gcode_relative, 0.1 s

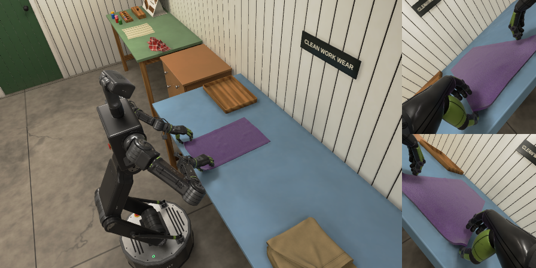R 390 -133 31, 25 8 -97, 93 27 26, 44, tips 15 17 124, 21 76 126, 4 76 126, -13 76 121, -28 79 109. L 385 133 30, 25 -6 -97, -93 27 -26, 44, tips 15 -17 124, 21 -76 125, 4 -77 125, -13 -77 122, -27 -78 110. Base. Camera -60 -1300 1419, 27 69 -67, 90 -43 -9

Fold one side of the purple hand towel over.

T1 G91 G1 X0.1 Y0.1 Z5.1 A-0.3 B2.0 C0.0 S43.8
T2 G91 G1 X0.2 Y-0.8 Z4.9 A0.5 B1.7 C-0.1 S43.9
